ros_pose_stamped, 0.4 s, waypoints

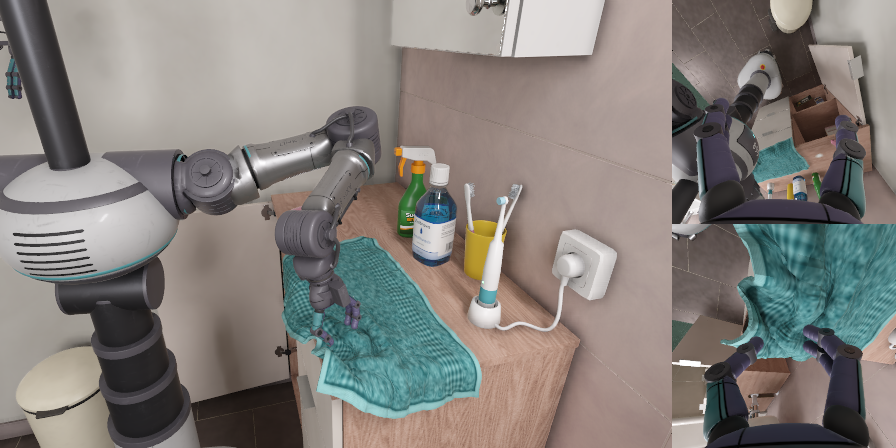R -136 -371 883, 2 -26 -97, 59 -78 22, 33, tips 0 -23 96, 8 21 97, -8 21 97. L 262 170 1188, 0 0 -100, 94 -34 0, 83, tips 0 50 96, 8 -49 97, -8 -49 97. Camera -618 -322 1290, 90 -8 -43, -10 -100 -1
right_pose: {position: {x: -0.1357, y: -0.3713, z: 0.8833}, orientation: {x: 0.942, y: 0.310, z: -0.031, w: 0.126}}
right_gripper: {position: 0.0327}
right_thumb: {thumb_x: 0.0000, thumb_y: -0.0230, thumb_z: 0.0960}
right_index: {index_x: 0.0076, index_y: 0.0209, index_z: 0.0971}
right_middle: {middle_x: -0.0076, middle_y: 0.0211, middle_z: 0.0970}
left_pose: {position: {x: 0.2619, y: 0.1702, z: 1.1883}, orientation: {x: 0.820, y: 0.572, z: 0.000, w: 0.002}}
left_gripper: {position: 0.0832}
left_thumb: {thumb_x: 0.0000, thumb_y: 0.0500, thumb_z: 0.0960}
left_index: {index_x: 0.0076, index_y: -0.0493, index_z: 0.0967}
left_middle: {middle_x: -0.0076, middle_y: -0.0493, middle_z: 0.0967}

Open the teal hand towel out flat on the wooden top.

right_pose: {position: {x: -0.1343, y: -0.3714, z: 0.8900}, orientation: {x: 0.934, y: 0.336, z: -0.033, w: 0.118}}
right_gripper: {position: 0.0326}
right_thumb: {thumb_x: 0.0000, thumb_y: -0.0221, thumb_z: 0.0960}
right_index: {index_x: 0.0076, index_y: 0.0212, index_z: 0.0971}
right_middle: {middle_x: -0.0076, middle_y: 0.0208, middle_z: 0.0971}
